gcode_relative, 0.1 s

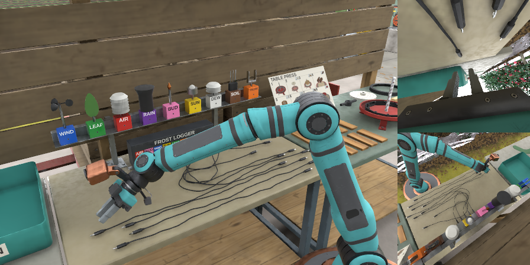R 530 773 69, 4 82 -58, -100 5 0, 23. Camera -346 925 768, 76 -47 -44, -54 -84 -4

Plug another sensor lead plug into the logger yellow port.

G91 G1 X0.5 Y1.4 Z-4.8
